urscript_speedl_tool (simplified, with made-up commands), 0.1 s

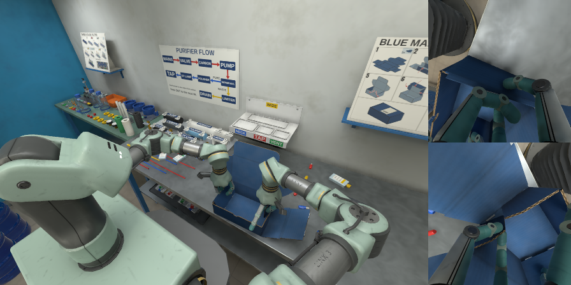R 166 723 480, 1 100 2, -98 1 20, 70, tips 0 -2 144, 99 60 124, -7 9 139. L -15 719 581, 3 100 4, -42 -2 91, 21, tips 0 15 137, -18 10 95, -17 -12 150. Base. Camera 784, -5 59 80, 100 8 0

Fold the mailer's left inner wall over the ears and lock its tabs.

right: speedl(in_tool([0.000, 0.000, 0.000, 0.00, 0.00, 0.00]), a=5)
right: rq_move(134)
right: set_thumb([0.000, 0.000, 0.000])
right: set_index([0.000, 0.000, 0.000])
right: set_middle([0.000, 0.000, 0.000])
left: speedl(in_tool([0.000, 0.000, 0.000, 0.00, 0.00, 0.00]), a=5)
left: rq_move(246)
left: set_thumb([0.000, 0.010, 0.000])
left: set_index([0.000, 0.000, 0.000])
left: set_middle([0.000, 0.000, 0.000])
set_base([0.000, 0.000, 0.00])
